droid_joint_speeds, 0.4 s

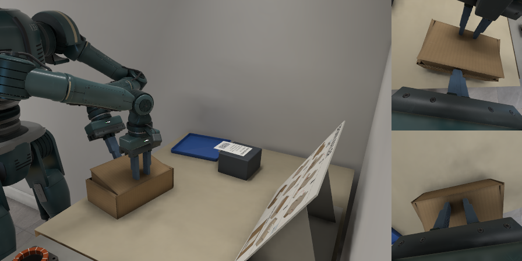R joints 88 4 -110 66 -84 71 -101, 508 13 941, 0 0 -100, -28 -96 0, 30. L joints 47 37 -80 128 21 -83 70, 394 60 947, 54 -19 -82, -29 -96 4, 0. Torso joints 490. Base. Camera 967 -709 1408, -35 86 -37, 92 39 3

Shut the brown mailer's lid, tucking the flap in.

[0.00, 0.00, 0.00, 0.01, 0.00, 0.00, 0.00, 0.73, 0.00, 0.02, -0.01, 0.02, 0.00, 0.01, -0.01, 1.00, 0.000, 0.000, 0.000, 0.000]
